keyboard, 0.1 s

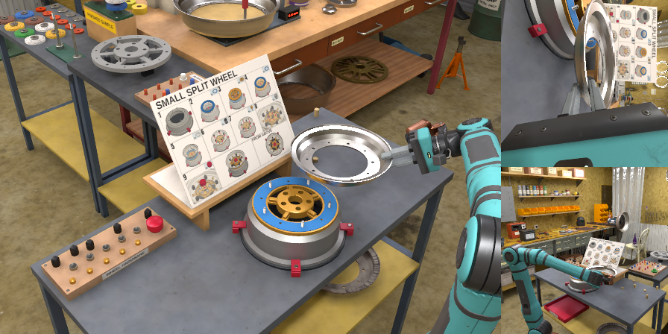R 375 845 1157, -88 45 17, -44 -89 9, 18. Base. Camera 986, 1 60 80, 100 -2 0

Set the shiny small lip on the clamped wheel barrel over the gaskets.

> a16 s18 e1 x10
